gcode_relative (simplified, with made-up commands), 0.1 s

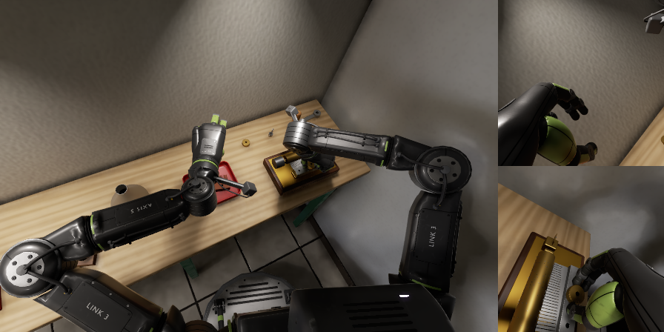R 484 -149 89, 1 -1 -100, 8 -100 1, 24, tips 16 26 125, 24 66 125, 6 65 125, -10 42 56, -22 41 51. L 520 147 211, 64 -9 -76, -75 16 -65, 42, tips 15 -19 124, 24 -75 126, 6 -75 125, -10 -40 66, -22 -39 59. Base. Camera 111 175 799, 47 -15 -87, -12 -99 10

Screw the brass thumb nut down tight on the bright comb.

T1 G91 G1 X-0.5 Y0.1 Z1.1 A-0.1 B0.2 C12.3 S29.5
T2 G91 G1 X0.0 Y0.0 Z0.0 A0.0 B0.0 C0.0 S42.1
